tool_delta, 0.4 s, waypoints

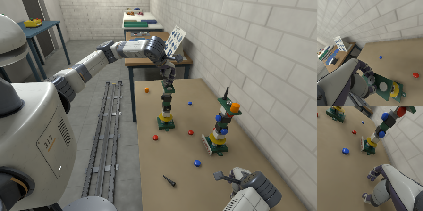R 302 621 320, 0 100 0, 36 0 93, 44, tips 15 17 124, 24 76 125, 6 76 126, -10 40 66, -22 39 60. L 57 389 734, 1 100 0, -51 1 -86, 28, tips 15 -24 125, 24 -67 125, 6 -67 125, -10 -40 66, -21 -39 59. Base. Camera 669, 1 59 81, 100 -3 0

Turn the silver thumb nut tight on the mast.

R499501501500500500499t500500500i500500500m500500500r500500500l500500500 L500498504500499502480t500493500i500507500m500503499r500500500l500500500 B500500500
